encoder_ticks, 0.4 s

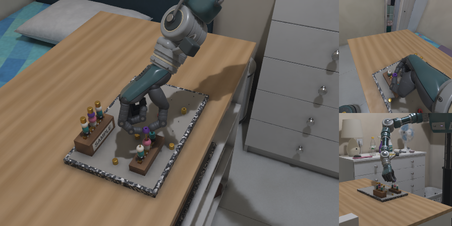R joints 76 26 -128 74 -6 12 122, 530 10 87, -29 35 -89, 77 64 0, 4, tips 18 32 106, 19 58 108, 6 43 70, -10 41 62, -21 40 56. Torso joints 871. Base. Camera 276 401 571, 33 -66 -68, -90 -45 -1
2917,2342,587,2890,1979,2186,3435,4,18,32,106,19,58,108,6,43,70,-10,41,62,-21,40,56,871,0,0,2048

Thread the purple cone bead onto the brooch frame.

2899,2337,596,2870,1978,2193,3426,1,18,33,106,19,56,108,6,43,70,-10,41,62,-21,40,56,871,0,0,2048
